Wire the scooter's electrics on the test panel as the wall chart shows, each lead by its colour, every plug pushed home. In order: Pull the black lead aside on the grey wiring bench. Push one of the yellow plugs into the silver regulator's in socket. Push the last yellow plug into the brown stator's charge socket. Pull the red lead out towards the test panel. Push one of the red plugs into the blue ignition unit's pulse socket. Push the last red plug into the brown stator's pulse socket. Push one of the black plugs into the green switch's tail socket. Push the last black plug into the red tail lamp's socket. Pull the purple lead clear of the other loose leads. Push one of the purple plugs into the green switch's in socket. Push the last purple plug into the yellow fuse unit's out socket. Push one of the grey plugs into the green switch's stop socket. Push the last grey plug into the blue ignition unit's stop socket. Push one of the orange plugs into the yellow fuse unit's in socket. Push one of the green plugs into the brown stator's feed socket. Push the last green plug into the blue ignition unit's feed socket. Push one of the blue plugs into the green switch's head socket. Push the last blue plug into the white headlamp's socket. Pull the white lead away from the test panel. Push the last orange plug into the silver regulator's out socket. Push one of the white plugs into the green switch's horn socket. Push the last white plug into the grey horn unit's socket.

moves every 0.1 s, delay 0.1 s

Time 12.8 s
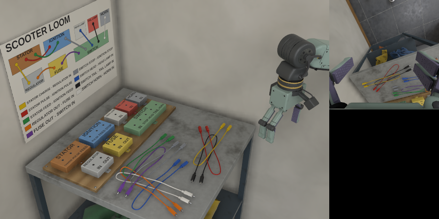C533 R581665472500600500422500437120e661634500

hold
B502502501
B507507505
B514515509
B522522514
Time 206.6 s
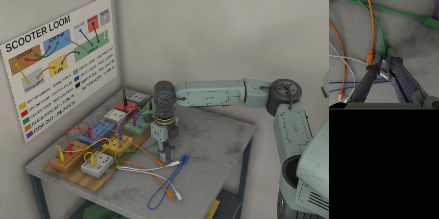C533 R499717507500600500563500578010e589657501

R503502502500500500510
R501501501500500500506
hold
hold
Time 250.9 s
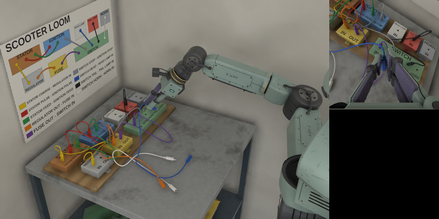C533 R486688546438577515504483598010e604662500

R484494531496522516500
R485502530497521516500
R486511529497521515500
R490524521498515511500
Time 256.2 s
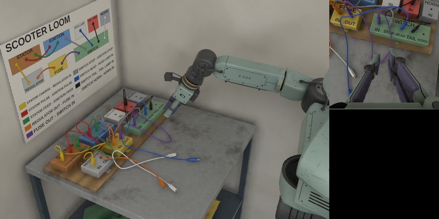C533 R504693537457588518527493596017e614652494

R515510466494492483500
R515510466494492483500e489490500
R516510465495492482500e488500504
R517512464495492482500e488502505
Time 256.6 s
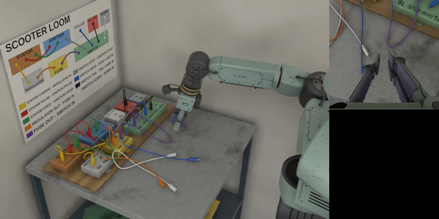C533 R510697523478597508514495599017e611647493

R516516464495492483500
R515521468496494486500
R512524474497495489500
R508524484
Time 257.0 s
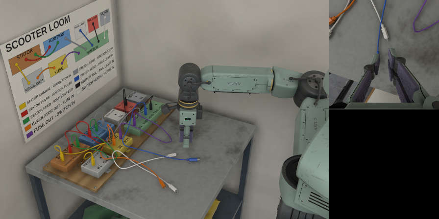C533 R517705508500600501503499600017e607647495

R503520493499499498500
R501511497
R500503500
hold
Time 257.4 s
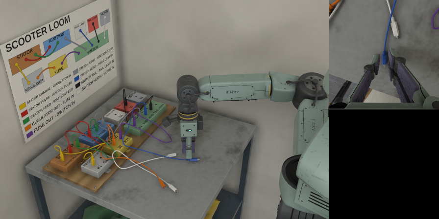C533 R519711505504600500501500600017e606649495

hold
R500506500
R500512500500501500500
R500512500
R500510500
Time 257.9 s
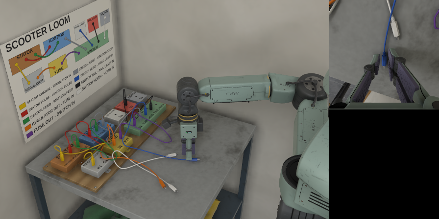C533 R519714505504600500502500600017e606650496

R500508500
R500506500
hold
hold
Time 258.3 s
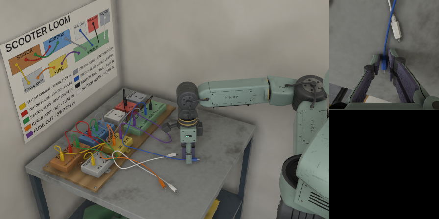C533 R519717505504600500502500600017e606652496

R500500500499500500482
hold
R500501500500500500500
hold
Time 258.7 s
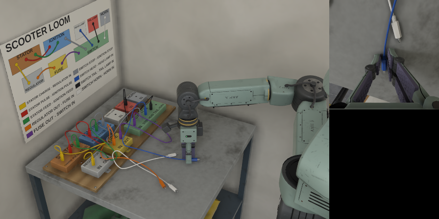C533 R519718505504600499502500600012e606652496

hold
hold
R500500500
hold
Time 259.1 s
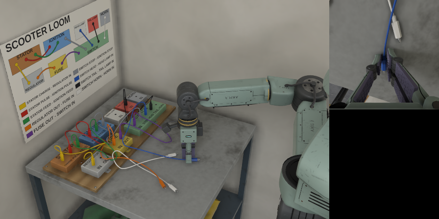C533 R519718505504600500502500600010e606652496

hold
R494487504501501502500
R487473510501502504500
R480466517502503507500
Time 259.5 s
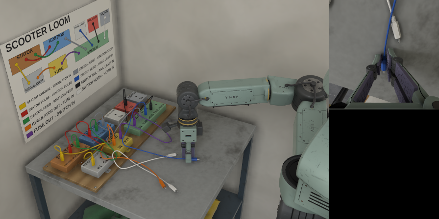C533 R518716506502600500502500600010e606651496

R474466522503504510500
R470468526504506512500
R467471529504506514500
R464473531504506515500
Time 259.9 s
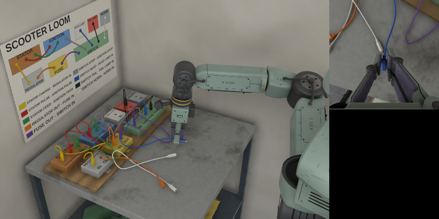C533 R507701515489599504509497600010e602648496

R465475531505507515500
R464475531505508516500
R464475531505507517500
R464477531505507516500
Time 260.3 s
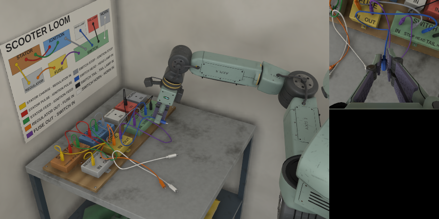C533 R491689528468594512520495598010e597649498

R464480531505508516500
R464484532506508517500
R462488534506508517500
R461493533505507516500
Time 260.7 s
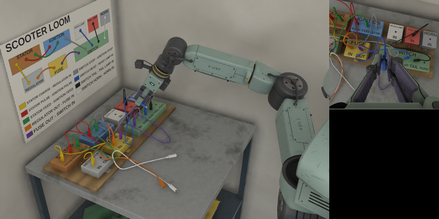C533 R475680542449583522532495594010e590651499

R459497534505507517500
R460501534505507516500
R461508534505507515500
R468522527505506512500
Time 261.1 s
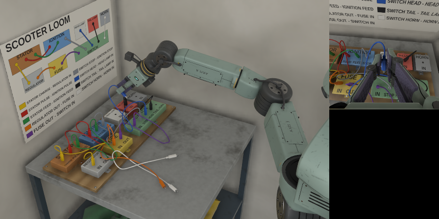C533 R458678556434568532542498591010e579657501

R478535518504504508500
R488539510502502505500
R495539504
R499531500
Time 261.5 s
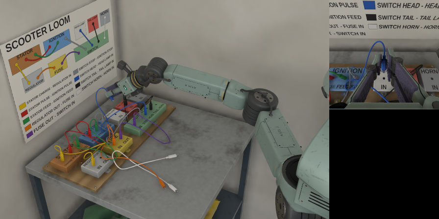C533 R448691565428558539548500588010e573667503

R500522499
R500512499
hold
hold
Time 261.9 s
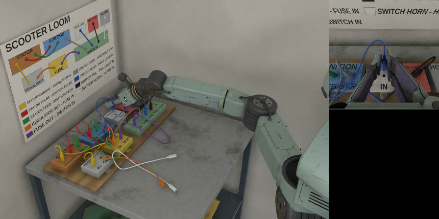C533 R447701565428557540548500588010e574672503

hold
R502503500
R503506499
R503507499
R503506498
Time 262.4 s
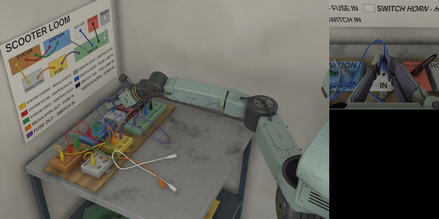C533 R448702565428557540548500588010e574673503

R503506498
R504507498
R505507497
R507506496
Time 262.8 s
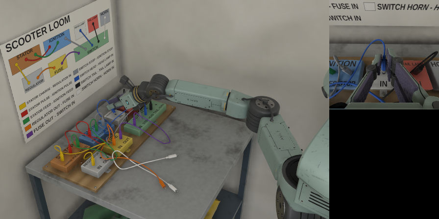C533 R449703564427556540548500588010e576674504

R509506495
R509506495
R509507495
R506505496
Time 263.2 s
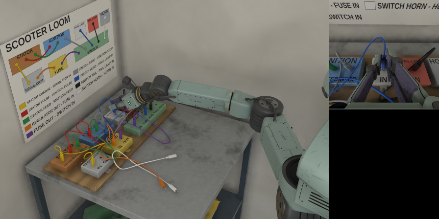C533 R451703563427556540548500588010e579673504

R503506498
R500507500
R499510500
R500513500
